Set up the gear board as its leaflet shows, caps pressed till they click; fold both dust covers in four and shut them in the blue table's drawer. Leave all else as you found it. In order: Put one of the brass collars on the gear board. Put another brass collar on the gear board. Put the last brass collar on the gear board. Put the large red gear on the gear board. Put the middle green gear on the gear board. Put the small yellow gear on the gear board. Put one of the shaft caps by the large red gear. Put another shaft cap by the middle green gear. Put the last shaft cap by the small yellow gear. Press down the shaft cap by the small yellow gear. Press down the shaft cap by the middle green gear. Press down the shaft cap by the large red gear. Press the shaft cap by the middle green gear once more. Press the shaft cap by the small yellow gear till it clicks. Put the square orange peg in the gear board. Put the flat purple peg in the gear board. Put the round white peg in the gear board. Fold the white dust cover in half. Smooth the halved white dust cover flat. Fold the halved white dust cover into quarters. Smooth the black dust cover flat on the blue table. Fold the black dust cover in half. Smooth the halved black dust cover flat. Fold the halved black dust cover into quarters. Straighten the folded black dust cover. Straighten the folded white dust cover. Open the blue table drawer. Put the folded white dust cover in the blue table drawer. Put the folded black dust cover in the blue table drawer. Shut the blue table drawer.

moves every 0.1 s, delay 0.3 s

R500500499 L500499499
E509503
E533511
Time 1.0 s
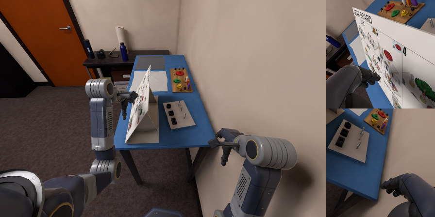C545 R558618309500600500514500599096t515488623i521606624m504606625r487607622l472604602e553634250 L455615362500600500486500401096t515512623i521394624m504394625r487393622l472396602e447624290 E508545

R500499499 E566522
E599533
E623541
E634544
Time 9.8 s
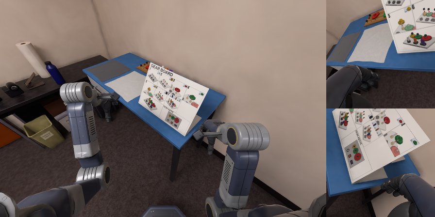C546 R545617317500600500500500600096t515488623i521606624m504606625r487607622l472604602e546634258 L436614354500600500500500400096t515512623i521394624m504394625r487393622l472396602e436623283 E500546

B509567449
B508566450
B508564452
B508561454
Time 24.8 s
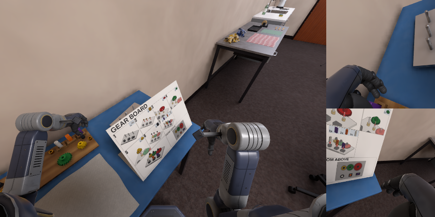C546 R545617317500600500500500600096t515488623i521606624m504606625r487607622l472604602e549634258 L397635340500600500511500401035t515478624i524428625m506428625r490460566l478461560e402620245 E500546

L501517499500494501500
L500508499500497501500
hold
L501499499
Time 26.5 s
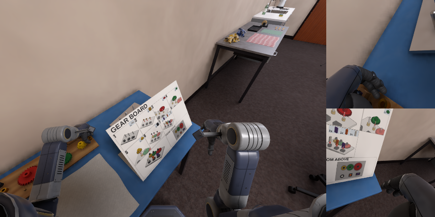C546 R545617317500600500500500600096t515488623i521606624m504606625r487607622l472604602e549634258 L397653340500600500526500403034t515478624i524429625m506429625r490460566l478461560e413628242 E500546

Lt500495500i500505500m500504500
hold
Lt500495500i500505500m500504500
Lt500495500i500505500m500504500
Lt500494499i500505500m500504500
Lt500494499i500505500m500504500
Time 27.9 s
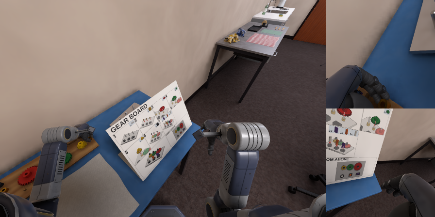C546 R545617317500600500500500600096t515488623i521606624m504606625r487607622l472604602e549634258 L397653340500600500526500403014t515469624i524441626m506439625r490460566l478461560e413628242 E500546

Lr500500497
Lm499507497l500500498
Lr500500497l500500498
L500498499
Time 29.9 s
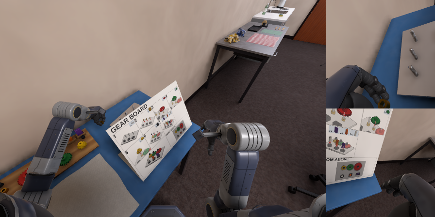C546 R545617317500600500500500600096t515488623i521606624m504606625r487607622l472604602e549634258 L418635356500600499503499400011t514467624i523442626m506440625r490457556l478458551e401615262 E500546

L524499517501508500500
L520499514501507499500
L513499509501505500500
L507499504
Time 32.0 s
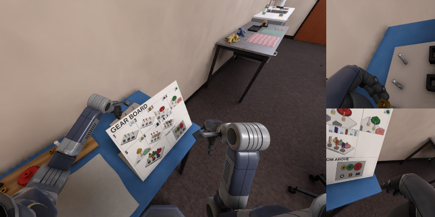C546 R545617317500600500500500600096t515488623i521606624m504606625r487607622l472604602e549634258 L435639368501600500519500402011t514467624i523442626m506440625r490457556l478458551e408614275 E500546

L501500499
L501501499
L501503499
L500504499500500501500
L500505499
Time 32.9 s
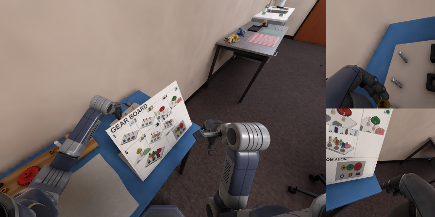C546 R545617317500600500500500600096t515488623i521606624m504606625r487607622l472604602e549634258 L435642368500600500521500402011t514467624i523442626m506440625r490457556l478458551e409615274 E500546

L501501498
L501500499
hold
hold
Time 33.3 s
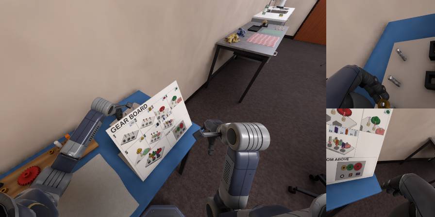C546 R545617317500600500500500600096t515488623i521606624m504606625r487607622l472604602e549634258 L435644368500600500521500402011t514467624i523442626m506440625r490457556l478458551e409616274 E500546

L500501499
L500503499
L501505499
L501507499t503487496i499508497m500507497
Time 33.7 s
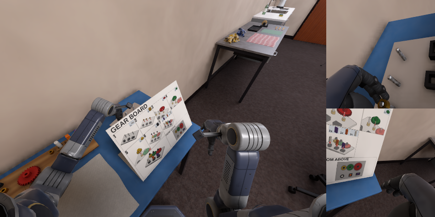C546 R545617317500600500500500600096t515488623i521606624m504606625r487607622l472604602e549634258 L435644368500600500521500402011t514467624i523442626m506440625r490457556l478458551e409616274 E500546

L501509499
L500511498
L501510499
L501509499501499500500e500501498
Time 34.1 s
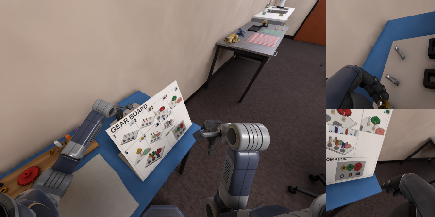C546 R545617317500600500500500600096t515488623i521606624m504606625r487607622l472604602e549634258 L435647368500600500521500402011t514467624i524442625m506440625r490457556l478458551e410617273 E500546

L501506499
L501503499
L501501499
hold
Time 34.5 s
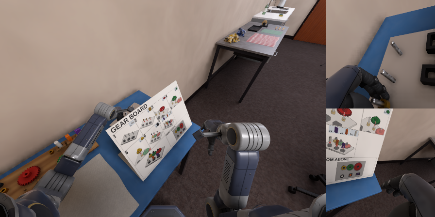C546 R545617317500600500500500600096t515488623i521606624m504606625r487607622l472604602e549634258 L435652368500600500521500402011t515467624i524442625m506440625r490457556l478458551e410618271 E500546

hold
Lt501490497i499506498m500505498
Lt500497499i500502499m500502499
Lt500501500i500499500m500499500
Lt500502500i500498500m500498500
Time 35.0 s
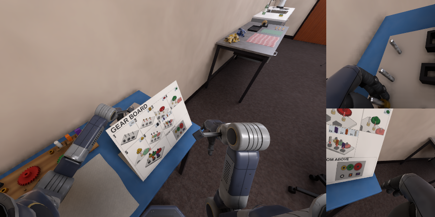C546 R545617317500600500500500600096t515488623i521606624m504606625r487607622l472604602e549634258 L435652368500600500522500402011t515467624i524442625m506440625r490457556l478458551e410618271 E500546

Lt501503500i500496500m500497500
Lt501504500i500496500m500496500
Lt501510500i500489500m500490500r500502504l500502504
Lt500508500i499490500m500493500l500501503
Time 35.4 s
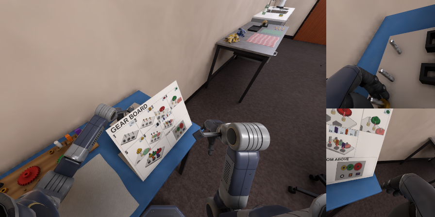C546 R545617317500600500500500600096t515488623i521606624m504606625r487607622l472604602e549634258 L435652368500600500521500402016t514470624i525440625m506437625r490457556l478458551e410618271 E500546

Lt500505500r500502507l501502506
Lt500501500m500499500l501501504
Lr500500504l500500503
Lr500500502l500500502
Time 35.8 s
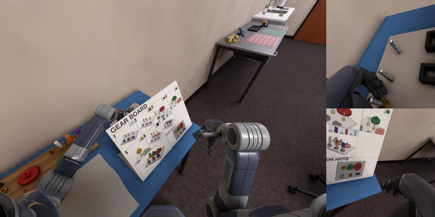C546 R545617317500600500500500600096t515488623i521606624m504606625r487607622l472604602e549634258 L435652368500600500521500402034t515478624i524429625m506429625r490459561l478460555e410619271 E500546

Lt500499500r500500502
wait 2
L500493499l500500501
L500485499
L500472498
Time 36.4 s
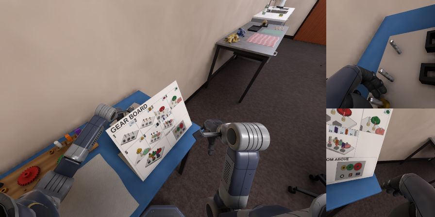C546 R545617317500600500500500600096t515488623i521606624m504606625r487607622l472604602e549634258 L435652368500600500522500402035t515478624i524428625m506428625r490460565l478461559e410619271 E500546

L498463496
L489465489500498500500
L477474481499496500500e488496492
L468484476499494500500e488501482
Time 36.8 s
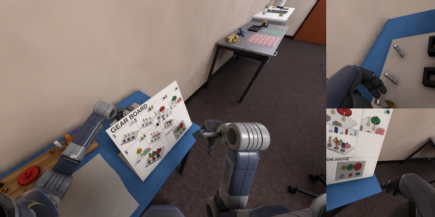C546 R545617317500600500500500600096t515488623i521606624m504606625r487607622l472604602e549634258 L435644368500600501522501402034t515478624i524428625m506428625r490460566l478461560e409616274 E500546

L463491473500492500500e491505477
L461495473500491500500e493507475
L461497473500491500500e496507475
L461498474499491500500e497506476
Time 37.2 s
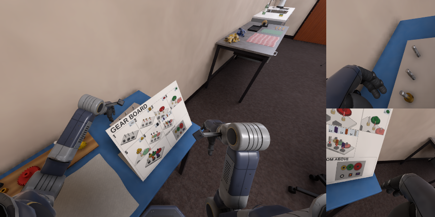C546 R545617317500600500500500600096t515488623i521606624m504606625r487607622l472604602e549634258 L424634360500600500529500404034t515478624i524428625m506428625r490460566l478461560e404616266 E500546

L460498474499491500500e498505478
L460498474500491501500e499505479
L460499475500491501500e499504480
L460499475500492500500e499502481
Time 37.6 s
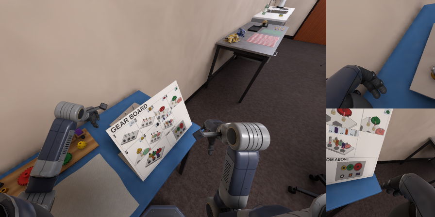C546 R545617317500600500500500600096t515488623i521606624m504606625r487607622l472604602e549634258 L406633348500600500542500409034t515478624i524428625m506428625r490460566l478461560e403619255 E500546

L459500476500492500500
L459500476499492500500
L459500477499492500500
L459501478500491501500
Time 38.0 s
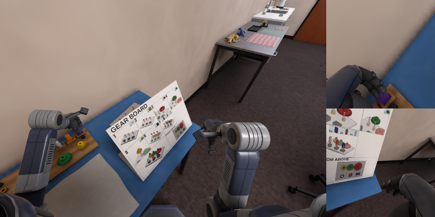C546 R545617317500600500500500600096t515488623i521606624m504606625r487607622l472604602e549634258 L388633337500600501553500415034t515478624i524428625m506428625r490460566l478461560e403621246 E500546

L459501478500491501500e496497488
L461502479500493500500e494496489
L464502481500494500500e495496491
L473502486500495500500
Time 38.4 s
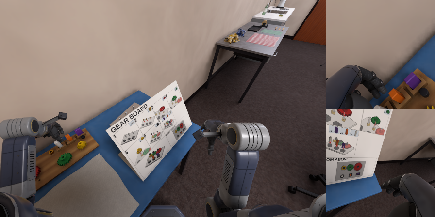C546 R545617317500600500500500600096t515488623i521606624m504606625r487607622l472604602e549634258 L370634328500600500564500423034t515478624i524428625m506428625r490460566l478461560e402621241 E500546

L484501491500496501500
L493500496
L499499498
hold
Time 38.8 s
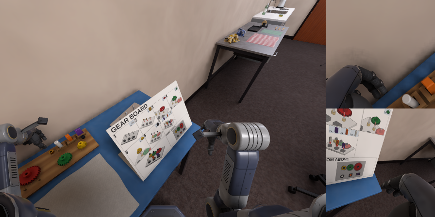C546 R545617317500600500500500600096t515488623i521606624m504606625r487607622l472604602e550634258 L356635321501600500570499429034t515478624i524428625m506428625r490460566l478461560e401620238 E500546

hold
L502502499500499500500
L503507499
L504513499501498500500
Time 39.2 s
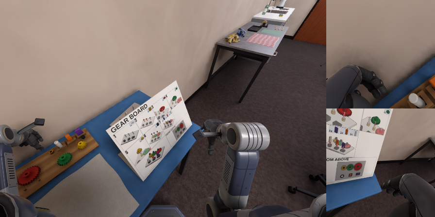C546 R545617317500600500500500600096t515488623i521606624m504606625r487607622l472604602e549634258 L354635320500600500571500429034t515478624i524428625m506428625r490460566l478461560e401620238 E500546

L505518498501496500500
L504522498500497500500
L503524498500498500500
L502524499
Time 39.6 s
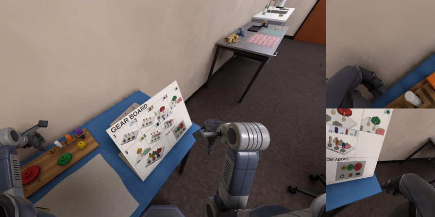C546 R545617317500600500500500600096t515488623i521606624m504606625r487607622l472604602e549634258 L356642320500600500574500433034t515478624i524428625m506428625r490460566l478461560e405623238 E500546

L501521499e507505497
L500515499
L501508499
L501503499
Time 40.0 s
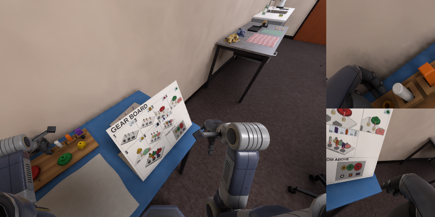C546 R545617317500600500500500600096t515488623i521606624m504606625r487607622l472604602e549634258 L356651320500600500575500433034t515478624i524428625m506428625r490460566l478461560e410626237 E500546

hold
L501500499
hold
Lt500496500i500504500m500504500
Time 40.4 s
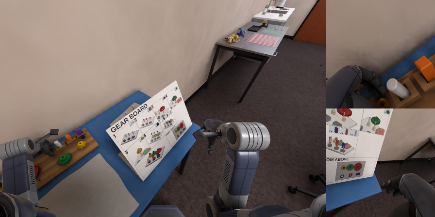C546 R545617317500600500500500600096t515488623i521606624m504606625r487607622l472604602e549634259 L356653320500600500575500433034t515478624i524428625m506428625r490460566l478461560e410626236 E500546

Lt500495500i500505500m500505500
Li500505500m500505500
Lt500495500i500505500m500505500
Lt500495500i500505500m500505500
Lt500495500i500505500m500505500
Lt500494500i500505500m500505500
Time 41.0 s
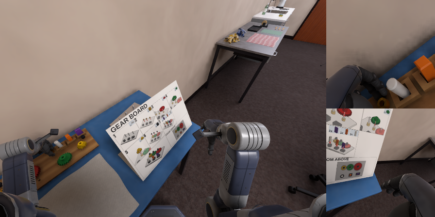C546 R545617317500600500500500600096t515488623i521606624m504606625r487607622l472604602e549634259 L356653320500600500575500433026t515475625i524434625m506434625r490460566l478461560e410626236 E500546

Lt500494500i500505500m500505500
Lt500493499i500505500m500505500
Lt500497499i500506500m500500499
Lt500494499i500501500m500502499
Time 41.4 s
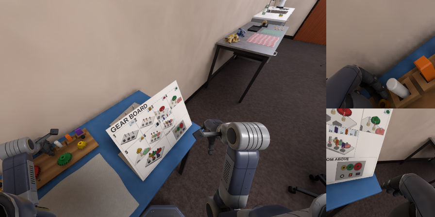C546 R545617317500600500500500600096t515488623i521606624m504606625r487607622l472604602e549634259 L356653320500600500575500433016t515471625i524440626m506440626r490460566l478461560e410626237 E500546

Lt500489497i499503498m500505498r500500499l501500499
Lt501483495i499504497m500507497r500500497l501500497
Lt502481494i498507497m499508496
Lt501483495r500500497l501500497
